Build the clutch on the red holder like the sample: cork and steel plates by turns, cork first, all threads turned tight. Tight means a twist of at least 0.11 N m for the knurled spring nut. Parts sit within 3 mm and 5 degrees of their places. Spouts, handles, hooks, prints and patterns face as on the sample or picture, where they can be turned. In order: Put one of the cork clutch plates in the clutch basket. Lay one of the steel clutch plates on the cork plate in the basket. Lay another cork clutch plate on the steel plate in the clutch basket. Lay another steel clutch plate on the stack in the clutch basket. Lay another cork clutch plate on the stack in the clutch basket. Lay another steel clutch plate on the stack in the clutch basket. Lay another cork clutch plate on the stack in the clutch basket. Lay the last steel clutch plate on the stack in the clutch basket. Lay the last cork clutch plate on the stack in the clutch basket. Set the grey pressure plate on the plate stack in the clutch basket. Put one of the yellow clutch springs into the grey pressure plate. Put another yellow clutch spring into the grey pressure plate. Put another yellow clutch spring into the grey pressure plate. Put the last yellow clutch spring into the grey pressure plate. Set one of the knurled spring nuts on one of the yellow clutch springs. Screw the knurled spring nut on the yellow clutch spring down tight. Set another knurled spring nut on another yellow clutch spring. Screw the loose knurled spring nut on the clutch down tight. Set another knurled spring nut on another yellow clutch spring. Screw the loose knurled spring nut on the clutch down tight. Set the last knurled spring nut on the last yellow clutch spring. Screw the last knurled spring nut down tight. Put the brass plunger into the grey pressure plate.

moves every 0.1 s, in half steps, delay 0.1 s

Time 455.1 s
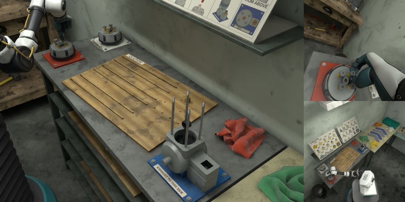C538 R394663586500600501492499600009t514534624i524558625m506559625r490542556l478542551e376640490

R499496498497614499500
R499496498497614499500
R499498498499618498500
R499496498499616498500
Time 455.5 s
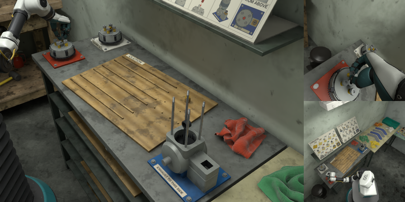C538 R394664587499600501567500574009t514534624i524558625m506559625r490542556l478542551e357641496

R499496498499618498500
R499496498499618498500
R499496498499616498500
R499496498498612501500
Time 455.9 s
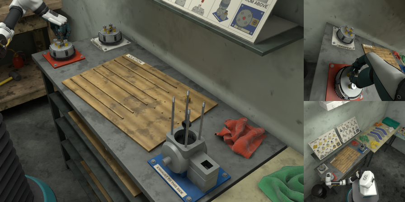C538 R394664587500600501600500490009t514534624i524558625m506559625r490542556l478542551e351629514

R499496496500592500500
R499494496499550498500
hold
hold
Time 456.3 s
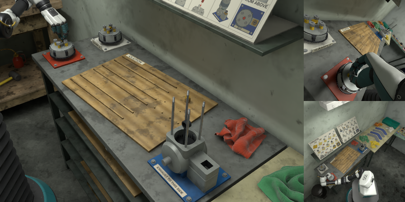C538 R394664587501600500582499442009t514534624i524558625m506558625r490542556l478542551e354620523

R499496496501500502500t501509498i499496499m500497499
Rt500503499i500498500m500499500
Rt500499500i500501500m500501500
R498496497t500497500i500503500m500503500
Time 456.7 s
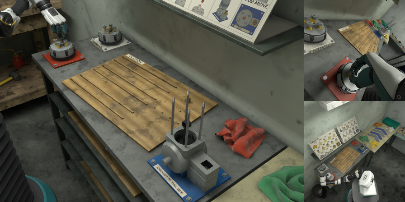C538 R394663587500600500581500441010t515533624i524558625m506558625r490542556l478542551e354620524

Rm500503500
Rm500503500
Ri500501500
Rt500501500
